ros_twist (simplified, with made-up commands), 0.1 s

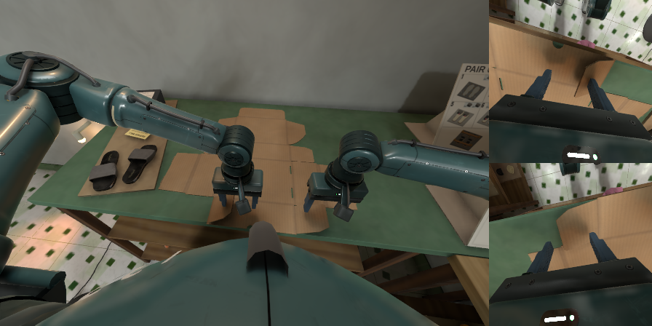R 354 -179 51, 0 -1 -100, 0 100 -1, 70. L 351 43 52, 0 0 -100, -1 100 0, 70. Base. Head 5 48. Camera 108 7 486, 66 6 -74, 9 -100 0

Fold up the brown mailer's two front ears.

right_twist: {linear: {x: 0.015, y: -0.165, z: 0.091}, angular: {x: 0.00, y: 0.00, z: 0.00}}
right_gripper: {position: 0.070}
left_twist: {linear: {x: 0.013, y: 0.174, z: 0.095}, angular: {x: 0.00, y: 0.00, z: 0.00}}
left_gripper: {position: 0.070}
cmd_vel: {linear: {x: 0.000, y: 0.000}, angular: {z: 0.00}}
head: {pan: 0.00, tilt: 0.00}
